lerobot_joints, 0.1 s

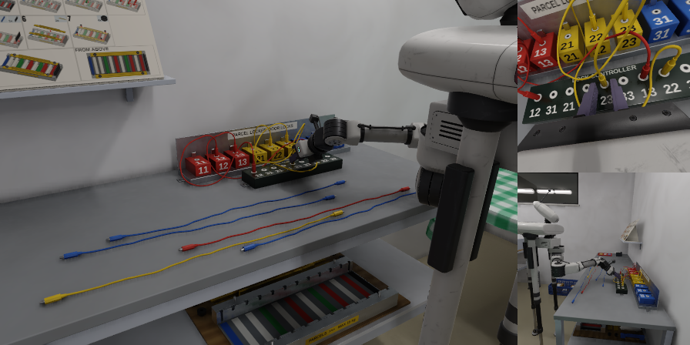R joints 69 89 -89 122 43 -62 65, 826 -62 62, 81 -1 -59, -1 -100 0, 24. Torso joints 574. Base. Camera -209 723 511, 79 -49 -36, -52 -85 0
{"j1.pos": 69.4, "j2.pos": 89.2, "j3.pos": -89.4, "j4.pos": 122.1, "j5.pos": 42.6, "j6.pos": -61.7, "j7.pos": 65.2, "grip.pos": 22, "t1.pos": 573.7, "forward.pos": 0.0, "left.pos": 0.0, "turn_left.pos": 0.0}

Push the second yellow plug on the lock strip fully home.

{"j1.pos": 72.0, "j2.pos": 91.4, "j3.pos": -86.0, "j4.pos": 127.3, "j5.pos": 46.4, "j6.pos": -66.0, "j7.pos": 66.7, "grip.pos": 22, "t1.pos": 573.2, "forward.pos": 0.0, "left.pos": 0.0, "turn_left.pos": 0.0}
